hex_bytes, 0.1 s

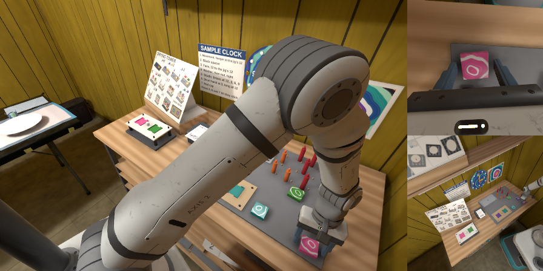R 295 632 248, -9 99 -15, -87 0 50, 67. Camera 660, -2 63 78, 100 4 0

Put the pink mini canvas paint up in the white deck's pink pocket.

7FE7FE804800800800649
